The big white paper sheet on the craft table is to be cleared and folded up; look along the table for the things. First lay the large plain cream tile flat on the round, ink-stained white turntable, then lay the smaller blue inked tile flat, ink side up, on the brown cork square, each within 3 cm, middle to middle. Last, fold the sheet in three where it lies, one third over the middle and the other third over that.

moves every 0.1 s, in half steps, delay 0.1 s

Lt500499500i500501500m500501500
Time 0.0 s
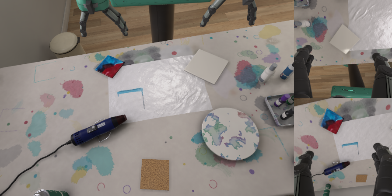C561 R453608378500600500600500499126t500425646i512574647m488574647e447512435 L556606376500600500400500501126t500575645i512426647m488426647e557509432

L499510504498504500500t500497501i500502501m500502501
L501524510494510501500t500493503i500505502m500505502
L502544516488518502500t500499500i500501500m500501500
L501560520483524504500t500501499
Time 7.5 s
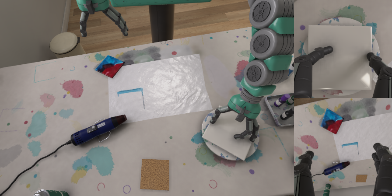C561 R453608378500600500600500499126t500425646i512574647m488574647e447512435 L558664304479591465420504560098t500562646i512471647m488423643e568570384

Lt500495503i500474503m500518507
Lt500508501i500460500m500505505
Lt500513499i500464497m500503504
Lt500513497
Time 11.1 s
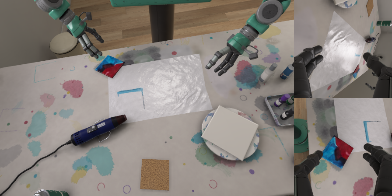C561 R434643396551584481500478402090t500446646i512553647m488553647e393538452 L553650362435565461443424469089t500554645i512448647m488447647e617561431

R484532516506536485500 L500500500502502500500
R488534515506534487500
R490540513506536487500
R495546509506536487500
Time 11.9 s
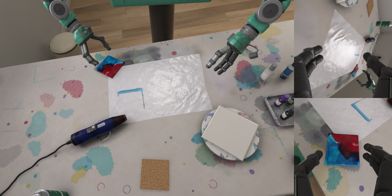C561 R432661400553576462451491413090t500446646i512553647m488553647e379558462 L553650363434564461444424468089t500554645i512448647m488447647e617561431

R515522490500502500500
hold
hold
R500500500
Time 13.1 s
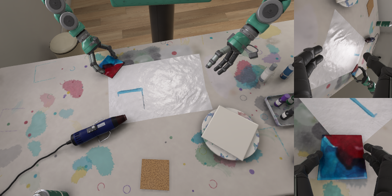C561 R437671395553575461449492415090t500446645i512553647m488553647e380568456 L553650363434564461444424468089t500554645i512448647m488447647e617561431

R498508500
hold
Rm500499500
Rt500505501i500498500m500497500
Rt500510500i500492500m500492500
Rt500512500i500489500m500488500
Ri500489500m500487500
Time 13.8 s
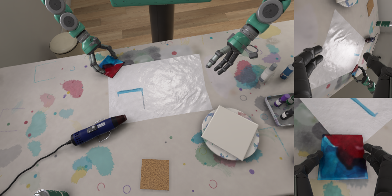C561 R437671396553575461449492414087t500448645i512551647m488553646e380568455 L553650363434564461444424468089t500554645i512448647m488447647e617561431

Rt500501501i500489500m500493501
Rt500510500i500494499m500489500
Rt500524498i500487498m500479499
Rt500535494i500481496m500471497
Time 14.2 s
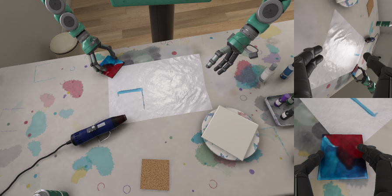C561 R436671395553575461449492415078t500450645i512538647m488551646e380568455 L553650363434564461444424468089t500554645i512448647m488447647e617561431

Ri500484497
Ri500491499
Rt500530495i500498500m500467498
hold
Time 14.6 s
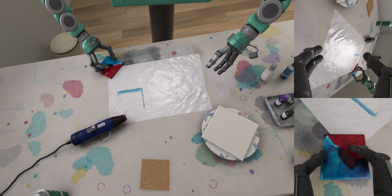C561 R436671396553576461449492415066t500456645i512521643m488556646e380568455 L553650363434564461444424468089t500554645i512448647m488447647e617561431

hold
R498496498
R498486498
R500470498
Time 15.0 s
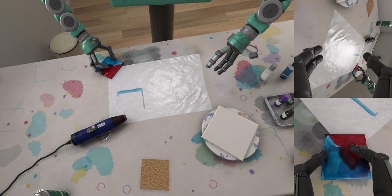C561 R436670395553576461449492415064t500458645i512521644m488558646e380567456 L553650363434564461444424468089t500554645i512448647m488447647e617561431

R500452498
R500430498
R501416494500502500500
R512418473500506498500
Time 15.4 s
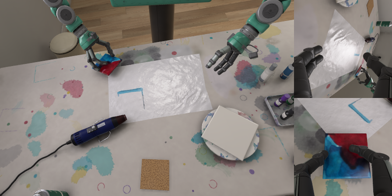C561 R436661395552576461448491415064t500459645i512521644m488559646e382559457 L553650363434564461444424468089t500554645i512448647m488447647e617561431

R525430449500510498500
R536456424498518500500
R541478407498522500500
R546492397498524500500
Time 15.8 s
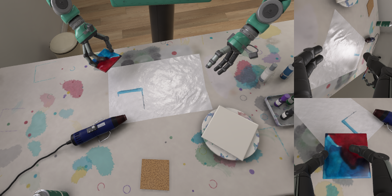C561 R440647386549576457442492419064t500459645i512521644m488559646e392547454 L553650363434565461444424468089t500554645i512448647m488447647e617561431

R550498396500524500500
R548502395498526500500
R546502395498526500500
R550504398498526500500
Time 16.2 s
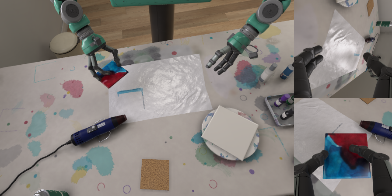C561 R450646364542576450430492429064t500459645i512521644m488559646e406546438 L553650363434565461444424468089t500554645i512448647m488447647e617561431

R546502395498526502500
R546502395498526502500
R546502397498526500500
R546502395498526500500
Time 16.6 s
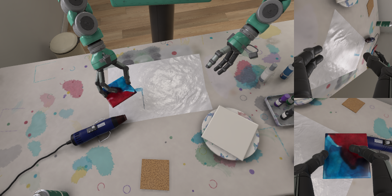C561 R461646339531576443417492444064t500459645i512521644m488559646e430547419 L553650363434565461444424468089t500554645i512448647m488447647e617561431

R546500397498524502500
R545502401498524502500
R541502407498522500500
R536502412498522500500
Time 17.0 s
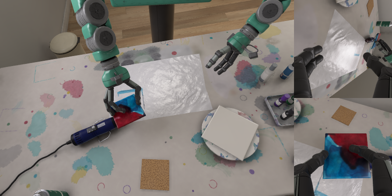C561 R469646321522576439410492457064t500459645i512521644m488559646e448549408 L553650363434565461444424468089t500554645i512448647m488447647e617561431

R533500418498520502500e574538459
R535502422498518500500e557546463
R537508422498518500500e538556459
R534520414500522500500e537574452
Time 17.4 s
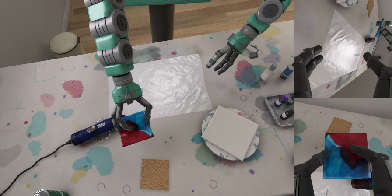C561 R478645305515576437406492468064t500459645i512521644m488559646e464555400 L553650363434565461444424467089t500554645i512448647m488447647e617561431

R527544401501528504500e546602440 L500502500
R525548402499524504500e545608437
R539548406498518502500e538616439 L500500500
R553572422500512498500e542630443
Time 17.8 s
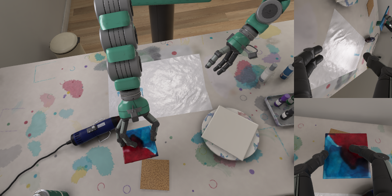C561 R481645289507575435403491479064t500459645i512521644m488559646e469565391 L553650363434564461444424468089t500554645i512448647m488447647e617561431

R534562440e534612458
R520554454e524600471 L500500500
R515554466
R514552474
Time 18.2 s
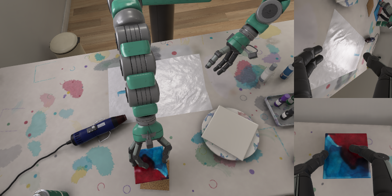C561 R489658275504576435402492484064t500459645i512521644m488559646e476589381 L552650363434564461444424468089t500554645i512448647m488447647e617561431

R508546483 L500500500
R505538495
R500526500
R500520500
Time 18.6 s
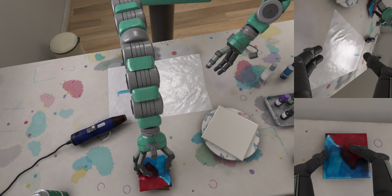C561 R491667272504576435402492484064t500459645i512521644m488559646e477604379 L553650363434564461444424468089t500554645i512448647m488447647e617561431

R500512500
Rt500525495m500466499
Rt500520497i500504501m500467499
R500502500t500505500i500517503m500479500
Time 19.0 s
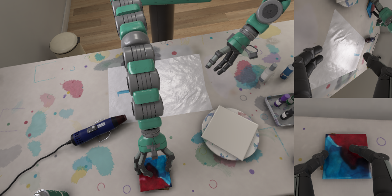C561 R491669272505575435402492484064t500459645i512521644m488559646e477606379 L553650363434564461444424468089t500554645i512448647m488447647e617561431

Rt500489501i500530503m500493501
Rt500485500i500530501m500498500
Rt500485499i500520500
Rt500488498
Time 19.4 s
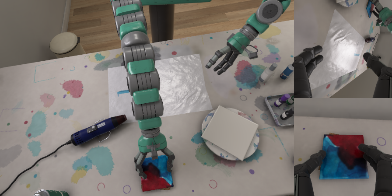C561 R491670272505575435402492484083t500450646i512546647m488554647e477606379 L553650363434564461444424468089t500554645i512448647m488447647e617561431

Rt500494499m500501500
Rt500501500
hold
hold
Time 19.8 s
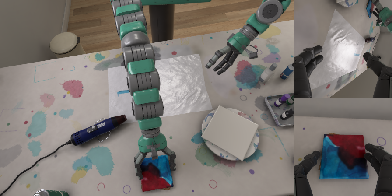C561 R491670272505575435402492484097t500442645i512555647m488556646e477606379 L553650363434564461444424468089t500554645i512448647m488447647e617561431

hold
R499478506
R500456514500498502500t500498500i500503499m500503500
R506434531503492504500t500492500i500509499m500508500
R510428546507484507500t500489501i500514500m500513500
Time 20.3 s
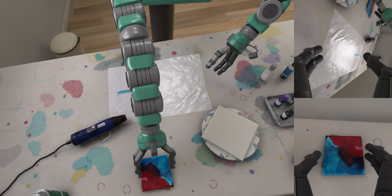C561 R491662275505576435402491482102t500440645i512558646m488559647e477594381 L553650363434564461444424468089t500554645i512448647m488447647e617561431

R515434556511476510500t500487501i500511501m500511501
R520452565515470512500i500510500m500510500
R523466570516466514500t500494500
R523470570516466514500
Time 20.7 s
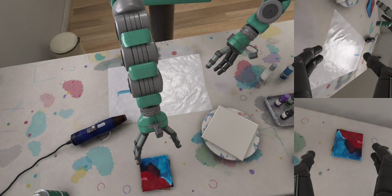C561 R495652286510580441407486465126t500427646i512572647m488572647e476578385 L553650363434564462444424468089t500554645i512448647m488447647e617561431

R525486572517466512500t500498499
R525490572517466512500
R522500574516464514500
R526506576516464514500
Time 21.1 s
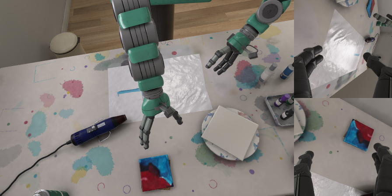C561 R499649301514587452420482443126t500425645i512574646m488574647e476565391 L553650363434564462444424468089t500554645i512448647m488447647e617561431

R526506574517466512500
R524512576517466512500
R524516578516466514500
R528514578516464514500
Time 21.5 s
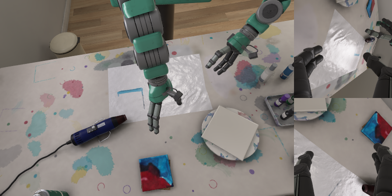C561 R504652319515593466440481422126t500425645i512574646m488574647e480558397 L553650363434564461444424468089t500554645i512448647m488447647e617561431

R528514578516464514500
R526516578516466514500
R526516576516466514500e529496524
R526516576517466512500
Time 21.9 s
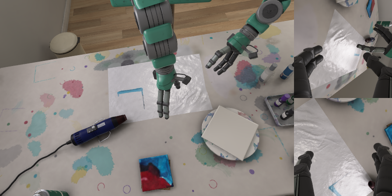C561 R509655335512597479463484408126t500425645i512574646m488574647e486554403 L553650363434564461444424468089t500554645i512448647m488447647e617561431

R526516578517466512500
R528514576515466512500
R528516576514464514500
R526520576516466514500 L500500500
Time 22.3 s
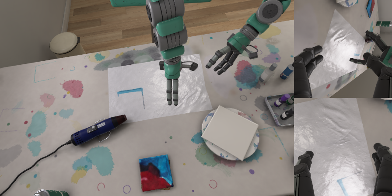C561 R514658352507599490487491401126t500425645i512574646m488574647e494553408 L553650363434564461444424468089t500554645i512448647m488447647e617561431

R523528568515470512500
R519540555511476510500 L500502500
R512550532507486505500 L496514499
R506556513504494503500 L490528499
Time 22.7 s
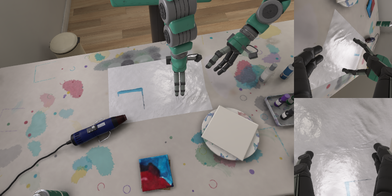C561 R518666363500600499505499400126t500425645i512574646m488574647e501557411 L553651363434564461444424468089t500554645i512448647m488447647e617562431

R500548500 L486540498
R500534500t500503500i500497500m500498500 L484544498
R500518500t500503501i500497501m500498501 L486542498
Rt500507503i500495502m500495502 L488534496e492524483
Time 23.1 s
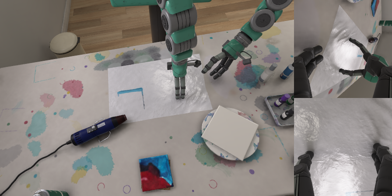C561 R518673363500600499505499400126t500425645i512573646m488573647e501562409 L550659362434564462444423468089t500554645i512448647m488447647e616567429

Rt500512504i500491503m500492503 L492522497e494512485
Rm500492502
L500502502500502500500
R500508502
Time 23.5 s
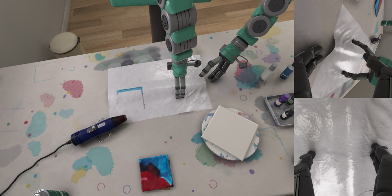C561 R518672363500600499505499400122t500430647i512569648m488569648e501562409 L549662362434564461444423468089t500554645i512448647m488447647e615571426

Rt500508502m500495501
Ri500495501
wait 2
Rt500505500i500497500m500498500
Rt500503500i500499500m500500499 L498500500
Rt500502500 L486500498
Ri500499500 L472500496
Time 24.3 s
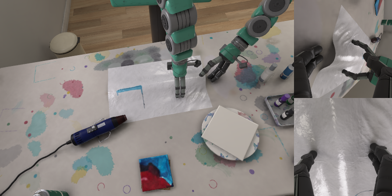C561 R518672363500600499505499400117t500432646i512567648m488566648e501561409 L549662362434564462444423468089t500554645i512448647m488447647e615571426

Rt500501500 L460500495
L456498496
Rm500501500 L460496499
Rt500501500i500499500 L472496498
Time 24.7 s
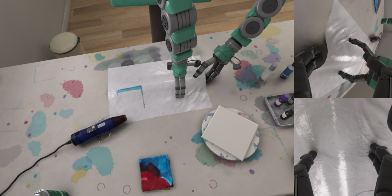C561 R518672363500600499505499400118t500432646i512567647m488566647e501562409 L541662361433564462444423468089t500554645i512448647m488447647e611571424

Rt500499501i500501500m500502500 L480498499
Rt500496501i500505500m500505500
Rt500494500i500507499m500506499 Lt500501500
Rm500505499
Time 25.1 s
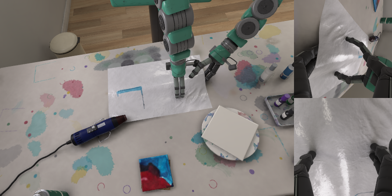C561 R517672363503600499506499400123t500429646i512568647m488569647e500561409 L538662361433564462445423467089t500554645i512448647m488447647e609571423

Rt500497500i500503500
R504504501t500499500m500501500
R502486500
R496464499499502504500
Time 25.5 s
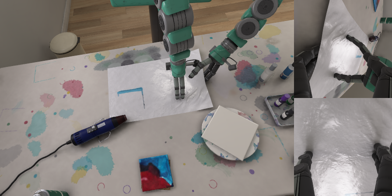C561 R517673363503600499506499400126t500423645i512574647m488574646e500561409 L538662361432563462446423467090t500554645i512448647m488447647e609571423

R480448497501502494500t500501500
R460446497502500482500t500501500
R446464497502498472500
R444484497503498466500
